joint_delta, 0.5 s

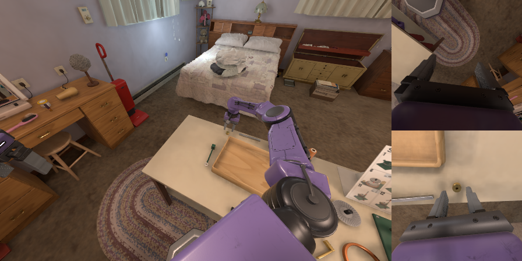R joints 91 56 51 48 -41 -74 56, 538 -580 822, 0 0 -100, 78 63 0, 44. L joints 159 25 19 93 -5 -89 18, 509 269 1150, 0 0 -100, 45 89 0, 94. Torso joints 769. Base. Head -32 47. Camera 118 -42 1485, 58 -36 -73, -53 -85 0

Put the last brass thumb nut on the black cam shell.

R426458508431535538451500 L501501500501500500500500 B500500500
